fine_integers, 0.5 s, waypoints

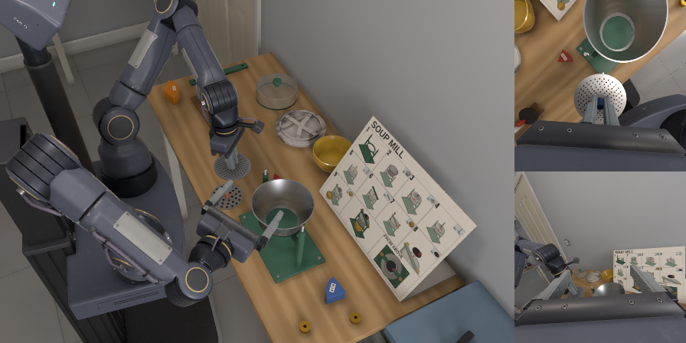R 316 -276 426, 72 69 -7, 67 -72 -20, 110. L 340 12 230, 8 -6 -100, -62 -79 0, 11. Base. Camera 152 -863 1225, 19 63 -76, 96 -28 0
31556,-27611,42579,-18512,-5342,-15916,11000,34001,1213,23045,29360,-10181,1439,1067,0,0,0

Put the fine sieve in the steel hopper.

31591,-27674,42551,-18501,-5353,-15917,11000,40240,-8628,24285,29421,-9671,1534,0,2,-7,0
